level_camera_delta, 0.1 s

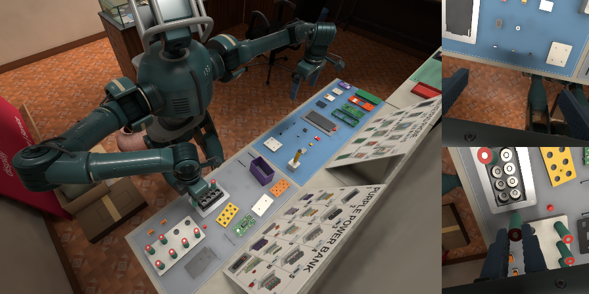R -86 657 311, 0 100 1, 66 1 -75, 16. L 308 544 690, 0 100 0, -75 0 -66, 110. Base. Camera 778, 0 79 61, 100 0 0

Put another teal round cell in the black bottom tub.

R530501539500500500492 L500500500 B500500500
